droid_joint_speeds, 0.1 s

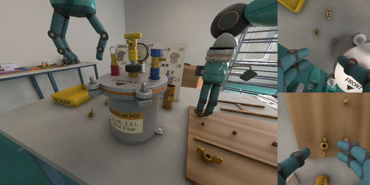R joints 92 47 -84 86 93 -78 -104, 514 -131 51, -1 0 -100, -95 31 1, 48, tips 0 -33 146, 12 32 147, -12 32 147. L joints 105 74 -79 110 -73 89 -6, 430 225 214, 0 -1 -100, 44 -90 1, 50, tips 0 34 145, 12 -33 146, -12 -33 147. Torso joints 476. Base. Head 13 24. Camera 198 21 223, 89 21 -41, 23 -97 0

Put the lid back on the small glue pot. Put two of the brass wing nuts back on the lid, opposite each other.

[0.00, -0.01, 0.00, -0.01, 0.00, 0.00, 0.00, 0.61, 0.000, 0.000, 0.000, 0.000, 0.000, 0.000, 0.000, 0.000, 0.000, -0.56, 0.06, -0.16, 0.09, -0.46, -0.47, -0.15, 0.60, 0.000, 0.000, 0.000, 0.000, 0.000, 0.000, 0.000, 0.000, 0.000, 0.000, 0.000, 0.000, 0.00, 0.00, 0.00]
